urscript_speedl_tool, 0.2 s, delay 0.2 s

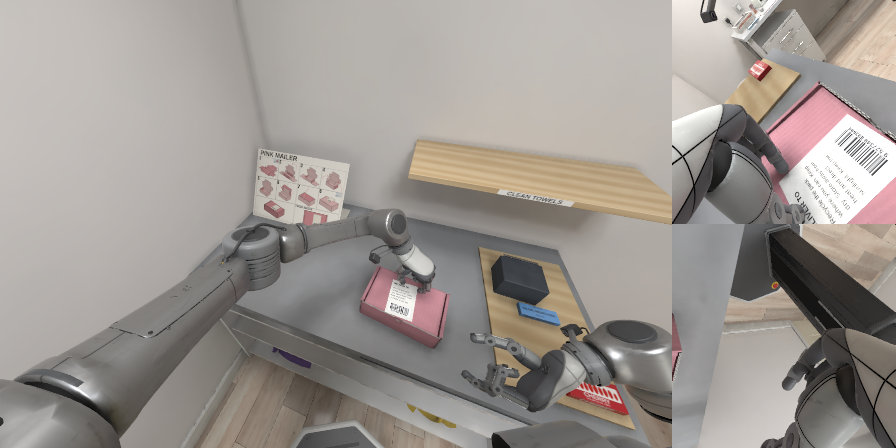R 272 494 149, -88 13 45, -27 65 -71, 36, tips 13 14 134, 16 87 135, 7 47 80, -11 43 71. L 227 593 373, 5 99 9, -85 -1 53, 22, tips 14 -24 134, 16 -77 135, 7 -47 80, -11 -44 71. Base. Head -7 42. Camera 682, 0 67 74, 100 0 0

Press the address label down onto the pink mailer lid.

speedl(in_tool([0.003, -0.002, 0.000, 0.00, 0.00, 0.00]), a=5) # right
rq_move(165) # right
set_thumb([0.000, 0.000, 0.000]) # right
set_index([0.000, 0.000, 0.000]) # right
set_middle([0.000, 0.000, 0.000]) # right
set_ring([0.000, 0.000, 0.000]) # right
speedl(in_tool([0.017, 0.008, -0.071, -0.03, -0.01, -0.27]), a=5) # left
rq_move(212) # left
set_thumb([0.000, 0.000, 0.000]) # left
set_index([0.000, 0.000, 0.000]) # left
set_middle([0.000, 0.000, 0.000]) # left
set_ring([0.000, 0.000, 0.000]) # left
set_base([0.000, 0.000, 0.00])
set_head([0.00, 0.00])
